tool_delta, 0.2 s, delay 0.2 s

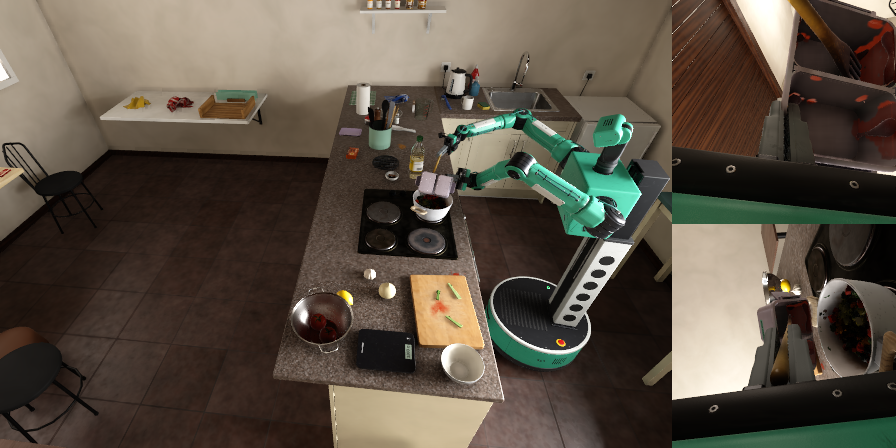R 537 1030 1759, -70 26 -67, 10 96 27, 8. L 542 1048 1570, -90 -36 -26, -22 86 -46, 2. Base. Camera 1305, -2 65 76, 100 3 0

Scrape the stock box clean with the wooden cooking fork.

R500495490484500495492 L500498501502500499498 B500500500
